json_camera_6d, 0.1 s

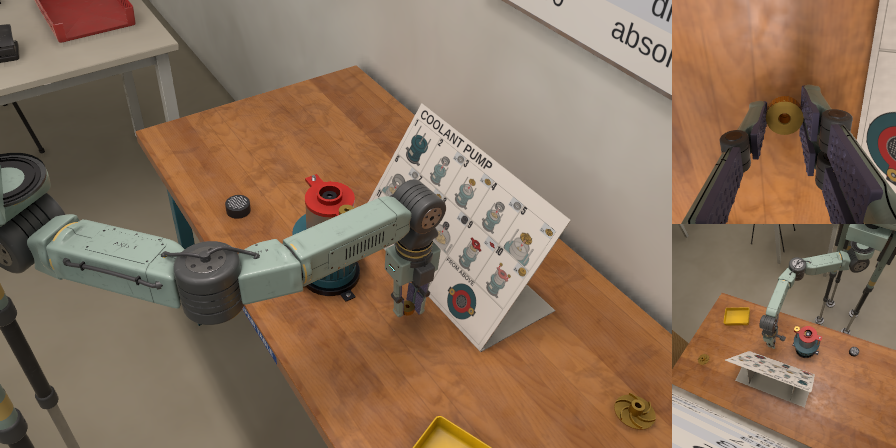R 134 150 1307, 0 73 68, 87 -33 36, 26. Base. Camera 1809, 0 -73 -68
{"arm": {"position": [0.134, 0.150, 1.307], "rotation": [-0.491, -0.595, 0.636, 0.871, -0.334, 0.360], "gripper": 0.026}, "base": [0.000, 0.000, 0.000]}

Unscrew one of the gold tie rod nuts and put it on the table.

{"arm": {"position": [0.134, 0.169, 1.325], "rotation": [-0.489, -0.596, 0.637, 0.872, -0.334, 0.357], "gripper": 0.017}, "base": [0.000, 0.000, 0.000]}
